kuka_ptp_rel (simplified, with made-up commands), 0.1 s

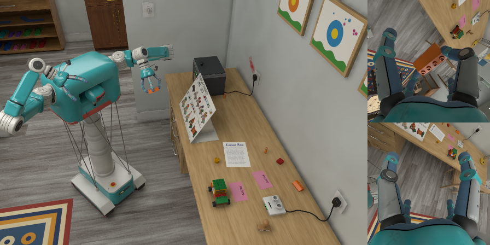R joints 87 73 -11 127 -68 93 -37, 315 -182 533, 51 55 -67, 62 -77 -16, 126, tips 0 -73 123, 72 0 123, 0 72 123, -72 0 123. L joints 83 65 -39 126 -96 98 131, 436 200 388, 54 -13 -83, 53 82 21, 56, tips 0 38 122, 75 0 122, 0 -32 122, -76 0 121. Torso joints 412. Base. Camera 1522 -762 1412, -49 56 -67, 75 66 1

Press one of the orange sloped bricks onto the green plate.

R: PTP_REL {A1 0.07, A2 -0.03, A3 -0.06, A4 0.00, A5 -0.02, A6 0.01, A7 0.04}
L: PTP_REL {A1 0.47, A2 -0.73, A3 -0.28, A4 -0.48, A5 -0.58, A6 0.05, A7 0.96}
L: GRIP(41.7)
